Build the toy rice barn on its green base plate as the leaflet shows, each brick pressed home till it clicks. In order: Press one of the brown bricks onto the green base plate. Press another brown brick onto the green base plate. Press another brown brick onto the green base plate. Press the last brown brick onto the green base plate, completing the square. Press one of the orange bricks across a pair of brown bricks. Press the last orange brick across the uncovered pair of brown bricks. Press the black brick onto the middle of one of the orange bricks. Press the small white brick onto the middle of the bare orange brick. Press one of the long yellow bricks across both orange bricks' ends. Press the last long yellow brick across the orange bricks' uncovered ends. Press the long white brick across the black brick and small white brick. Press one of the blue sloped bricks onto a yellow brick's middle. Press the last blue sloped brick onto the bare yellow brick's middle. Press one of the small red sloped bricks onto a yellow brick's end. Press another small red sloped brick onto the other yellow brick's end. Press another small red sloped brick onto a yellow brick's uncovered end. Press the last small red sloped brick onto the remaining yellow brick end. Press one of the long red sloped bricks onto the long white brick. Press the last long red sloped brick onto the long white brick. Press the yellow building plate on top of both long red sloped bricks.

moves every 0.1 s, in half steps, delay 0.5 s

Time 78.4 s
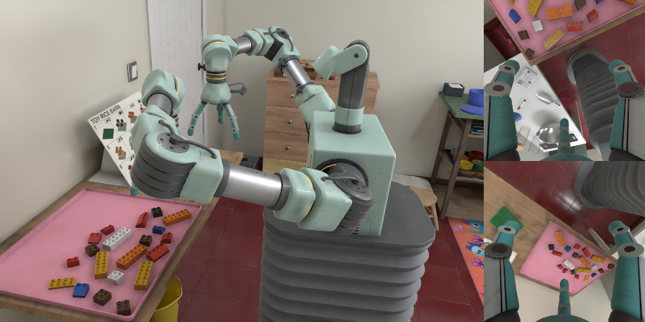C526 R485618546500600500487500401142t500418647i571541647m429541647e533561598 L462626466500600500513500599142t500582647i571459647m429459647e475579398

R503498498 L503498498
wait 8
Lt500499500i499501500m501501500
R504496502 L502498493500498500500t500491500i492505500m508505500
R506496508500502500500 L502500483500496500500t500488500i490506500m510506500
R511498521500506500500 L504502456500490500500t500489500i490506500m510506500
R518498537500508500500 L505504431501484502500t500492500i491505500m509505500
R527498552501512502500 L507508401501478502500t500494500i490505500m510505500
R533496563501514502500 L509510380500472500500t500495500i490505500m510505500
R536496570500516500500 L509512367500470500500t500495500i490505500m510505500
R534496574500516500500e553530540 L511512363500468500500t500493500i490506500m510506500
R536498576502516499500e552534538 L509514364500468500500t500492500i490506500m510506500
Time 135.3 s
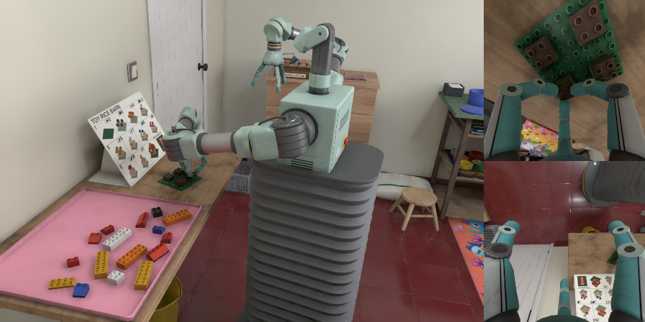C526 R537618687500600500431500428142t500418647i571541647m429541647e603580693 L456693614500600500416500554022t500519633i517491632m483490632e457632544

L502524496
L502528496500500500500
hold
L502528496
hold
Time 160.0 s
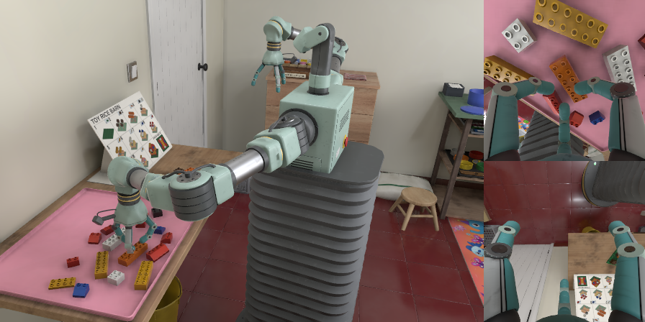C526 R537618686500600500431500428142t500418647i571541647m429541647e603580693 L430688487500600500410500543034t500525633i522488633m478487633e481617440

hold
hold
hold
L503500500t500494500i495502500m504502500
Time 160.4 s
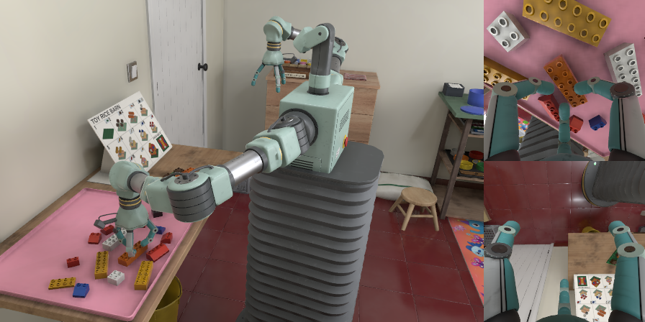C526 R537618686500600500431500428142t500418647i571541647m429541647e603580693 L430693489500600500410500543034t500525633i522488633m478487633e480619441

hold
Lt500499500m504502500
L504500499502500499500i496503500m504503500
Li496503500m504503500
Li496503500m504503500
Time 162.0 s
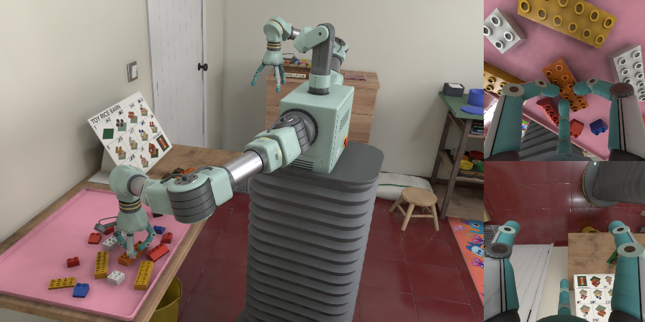C526 R537618686500600500431500428142t500418647i571541647m429541647e603580693 L430695489500600500410500543022t500524633i515491633m485491633e480620441

L502488503
L503474513
L504458528t500495497i494504496m506504496
L504444555498502501500
L505438585
L507438611
L507444628500504500500
L510456634
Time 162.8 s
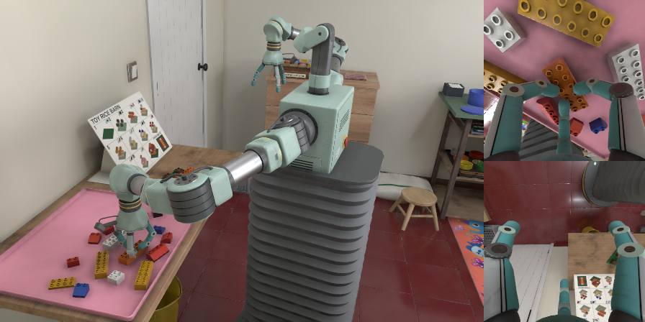C526 R537618686500600500431500428142t500418647i571541647m429541647e603580693 L430693489500600500410500543022t500523633i515491633m486491633e479620441

L509470637500504500500
L509484637500504500500
L509492637
L509496637500504500500
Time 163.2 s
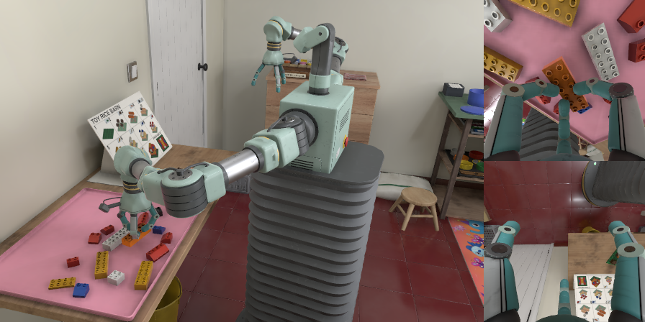C526 R537618686500600500431500428142t500418647i571541647m429541647e603580693 L431684501499600500410500544022t500523633i515491633m486491633e474619446

L509498637502504499500
L509498637
L511498635500504500500
L511498635500504500500
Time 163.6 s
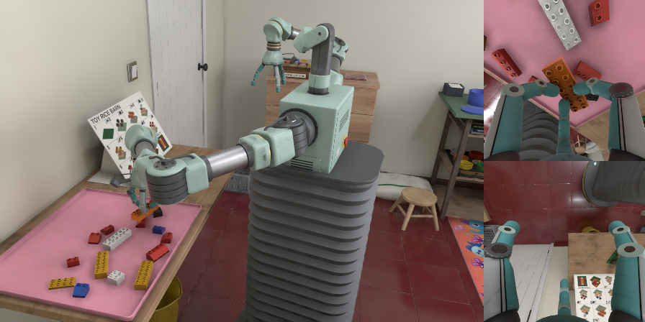C526 R537618686500600500431500428142t500418647i571541647m429541647e603580693 L432678525500600499411500546022t500523633i515491633m486491633e462620461

L511498635501504502500
L508496635501504502500
L508496635501504502500
L508496635
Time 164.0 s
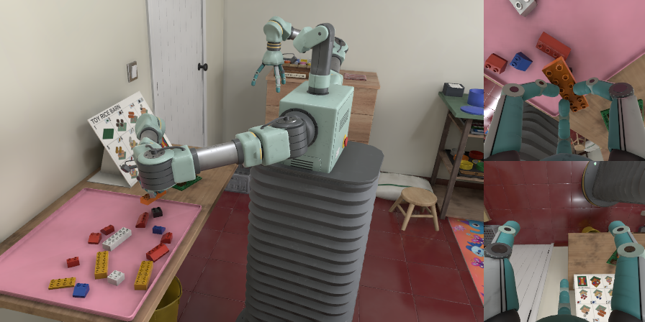C526 R537618687500600500431500428142t500418647i571541647m429541647e603580693 L434678548500600500412500548022t500523633i515491633m486491633e453621481

L510498634500504500500
L508498632
L509498627503504500500
L508500612503504500500
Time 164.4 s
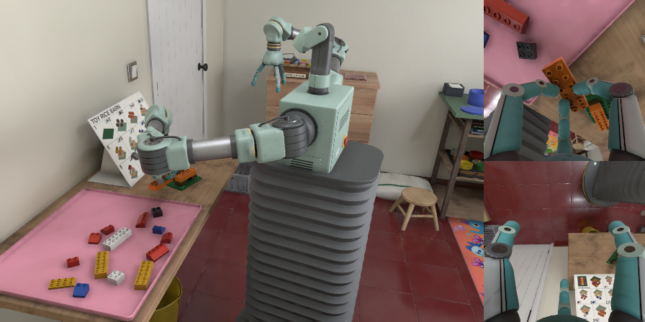C526 R537618687500600500431500428142t500418647i571541647m429541647e603581693 L436678572500600499413500550022t500523633i515491633m486491633e448622503

L508506592t500494497i493504496
L506512564501502502500t500495497i494504496
L504516538
L502516516
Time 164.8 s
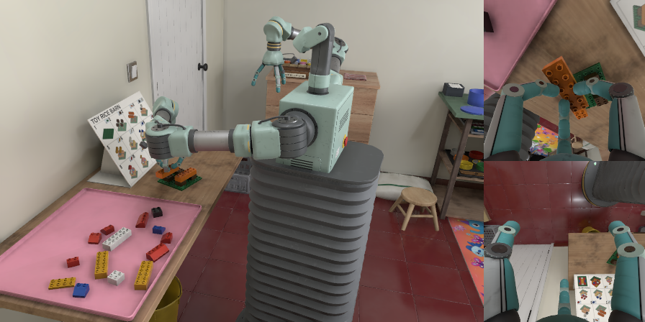C526 R537618687500600500431500428142t500418647i571541647m429541647e603581693 L438678595500600499414501552022t500523633i515491633m486491633e449621526

L501510504
hold
hold
hold
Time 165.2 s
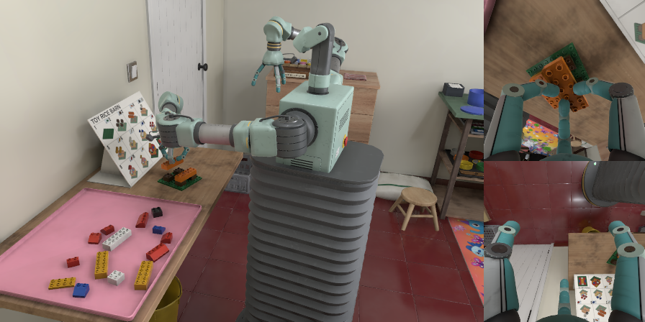C526 R537618687500600500431500428142t500418647i571541647m429541647e603580693 L439679613500600499415501553022t500523633i515491633m486491633e454620544

hold
L502498496
L502498496
hold
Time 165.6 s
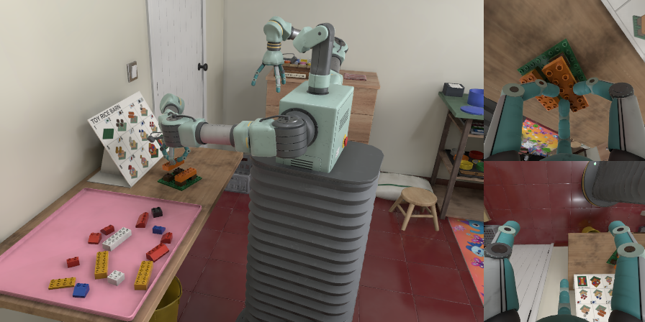C526 R537618687500600500431500428142t500418647i571541647m429541647e603580693 L439682615500600500415500553022t500523633i515491633m486491633e456622547

hold
L502498496
L500508497
L500520497
L500526497
L500526497
L500520497
L503514498
L503508498
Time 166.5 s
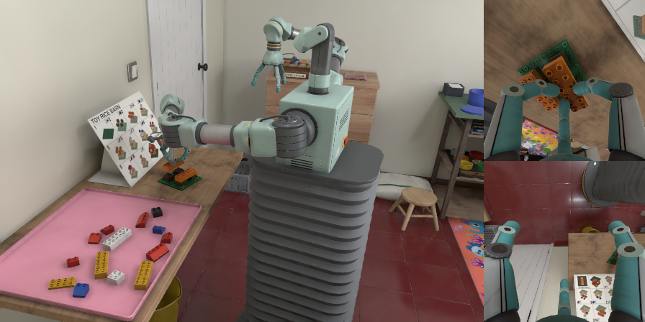C526 R537618687500600500431500428142t500418647i571541647m429541647e603580693 L439682615500600500415500553022t500523633i515491633m486491633e456622547

L503506498
hold
L502502496
Lt500494497i493504496
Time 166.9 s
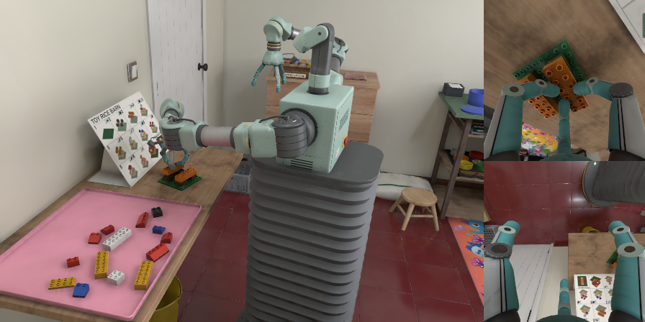C526 R537618687500600500431500428142t500418647i571541647m429541647e603580693 L439687615500600500415500553022t500523633i515491633m486491633e456625547

Li492505495m507505495
Lt500493496i491505494m508505494
hold
hold
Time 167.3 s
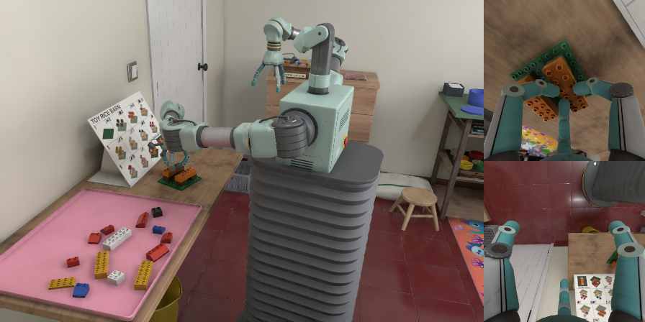C526 R537618687500600500431500428142t500418647i571541647m429541647e603580693 L439688616500600500415500553022t500523633i515491633m486491633e456626547

L500506497t500490495i488507492m512507492
L500510497i487508491m512508491
L502518496t500489494
L502524496
L502530496
L502534496
L500534497
L502534496
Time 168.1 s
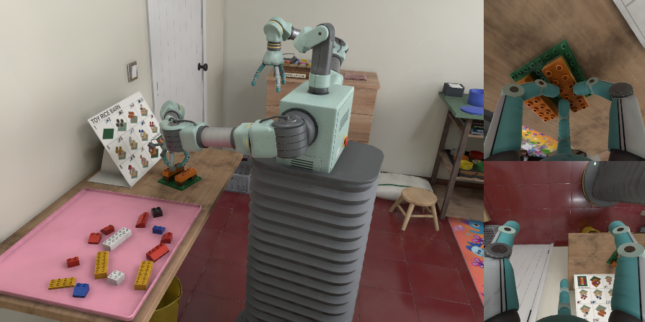C526 R537618687500600500431500428142t500418647i571541647m429541647e603580693 L439689616500600500415500553022t500523633i515491632m485491633e456626547

hold
hold
L502520496
L502508496t500492497i490507495m510506495
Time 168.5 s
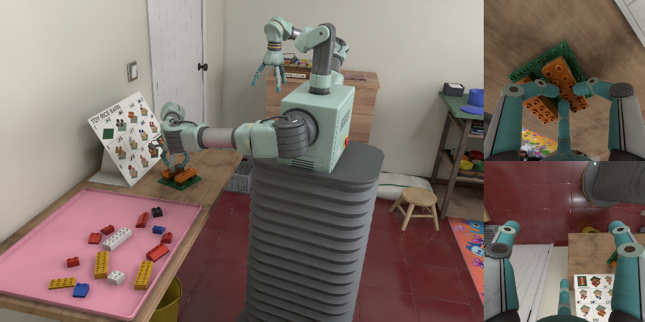C526 R537618686500600500431500428142t500418647i571541647m429541647e603580693 L439690616499600500415499553022t500523632i515491632m485491632e457627547

L502500496t500497499i496502498m504502498
L502496496t500501500i501500500m499500500
L502494496t500503500i502499500m498499500
L504490495t500501500i500500499m500501500
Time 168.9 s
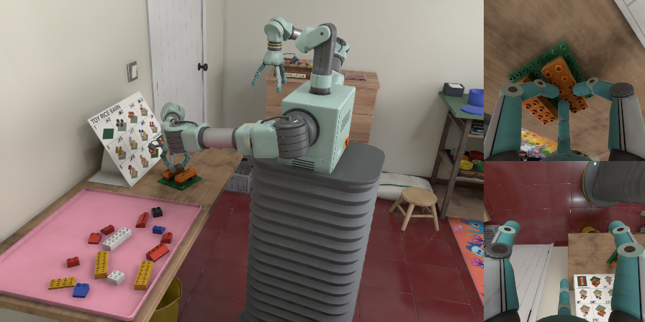C526 R537618686500600500431500428142t500418647i571541647m429541647e603580693 L439690616499600501415499553023t500523631i515490631m485490631e457627548

L504484495t500502500i501499500m499499500
L503478490t500501500i505498500m495498500
L502474473500506500500t500501501i505498501m495497501
L501470449500512500500t500500501i505498501m495498501
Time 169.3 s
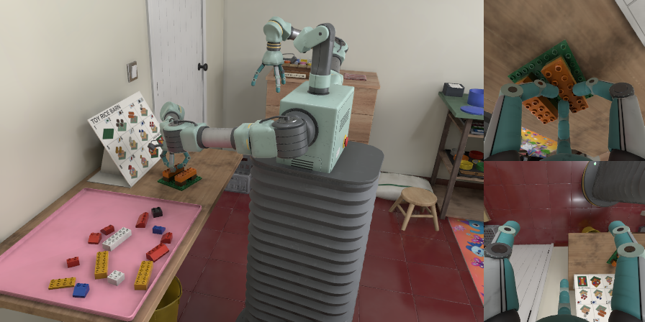C526 R536618687500600500431500428142t500418647i571541647m429541647e603580693 L439690616500600500415500553023t500523632i515490631m485490631e457626547

L498474408500520500500
L497480374500528500500
L493490344500534500500
L495494330500538500500e480498339
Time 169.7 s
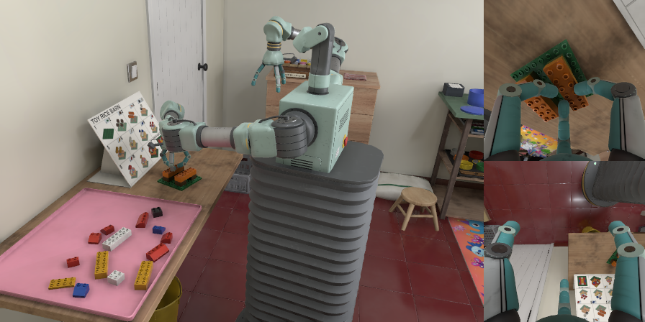C526 R537618687500600500431500428142t500418647i571541647m429541647e603580693 L439688615500600500415500553026t500525632i517489631m484490631e456625547

L496496324499540498500
L497498326499540498500
L496498331499540498500
L495500340499536498500
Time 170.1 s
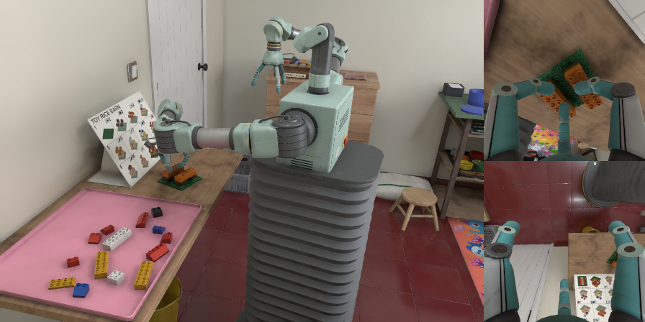C526 R537618687500600500431500428142t500418647i571541647m429541647e603580693 L438684603499600500421500561033t500525632i521488632m479488632e451623533

L496502364499532498500
L499508390499524498500
L498514428500516500500
L500518457500508500500
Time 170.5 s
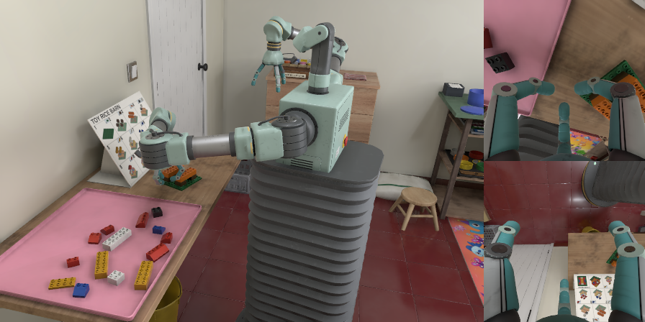C526 R537618686500600500431500428142t500418647i571541647m429541647e603580694 L436684574499600500437500578033t500525633i521488632m479488632e448622504

L499516483500504500500
hold
L502502499
hold
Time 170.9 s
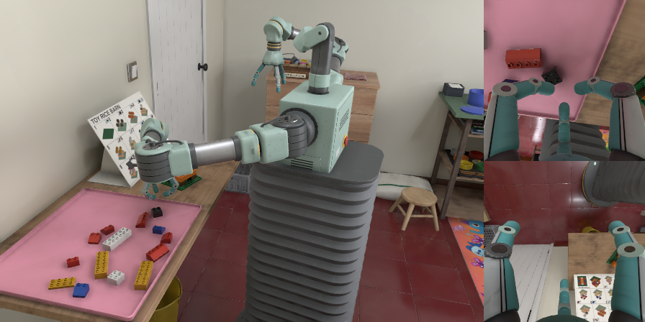C526 R537618686500600500431500428142t500418647i571541647m429541647e603580694 L435684550500600500454500589033t500525632i521488632m479488632e452619482

hold
hold
hold
hold
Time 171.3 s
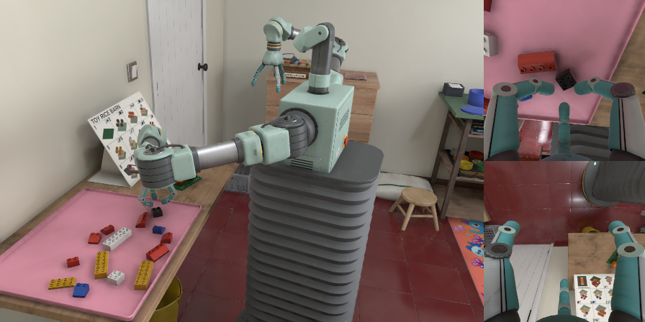C526 R537618687500600500431500428142t500418647i571541647m429541647e603580694 L435687545500600500457500590033t500525632i521487632m479488632e454620477

hold
L502506499
L502516499
L502528499
L500534500500502500500
L502532499
L502524499
L502512499t500494500i496502500m504502500
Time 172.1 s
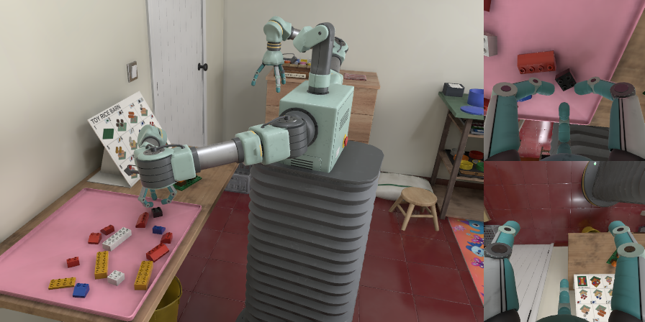C526 R537618687500600500431500428142t500418647i571541647m429541647e603580694 L435687545500600500457500590033t500525632i521487632m479488632e454620477

hold
Lm504502500
Lt500497500i496502500m504503500
Lt500502500i499501500m504503500
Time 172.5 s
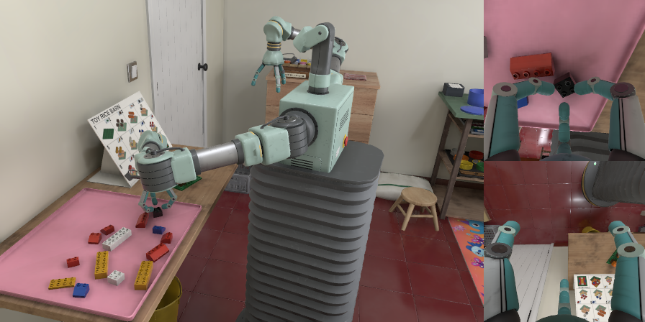C526 R537618687500600500431500428142t500418647i571541647m429541647e603580694 L435693545500600499458501591033t500525633i521487632m479488632e454623478

Lt500501500i500501500m500501500
Lt500499498i497502498m503502498
L500500497t500497498i495502497m504502497
Lt500496498i495503497
